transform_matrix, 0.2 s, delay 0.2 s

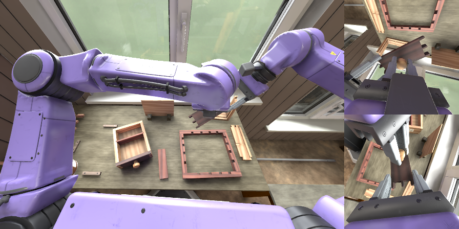R 429 -171 276, -2 47 -88, 80 54 27, 57. L 400 -115 266, 46 -25 -85, 18 96 -19, 28. Base. Head 3 53. Camera 125 4 584, 61 3 -79, 6 -100 0
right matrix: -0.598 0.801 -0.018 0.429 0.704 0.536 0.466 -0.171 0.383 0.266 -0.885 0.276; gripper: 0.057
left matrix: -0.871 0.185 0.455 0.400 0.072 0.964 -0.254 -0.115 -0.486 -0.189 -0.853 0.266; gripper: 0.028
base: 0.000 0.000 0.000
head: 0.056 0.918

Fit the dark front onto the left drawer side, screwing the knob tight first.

right matrix: -0.597 0.802 -0.022 0.429 0.701 0.534 0.473 -0.171 0.391 0.267 -0.881 0.277; gripper: 0.047
left matrix: -0.871 0.186 0.455 0.400 0.078 0.966 -0.247 -0.115 -0.485 -0.179 -0.856 0.265; gripper: 0.043
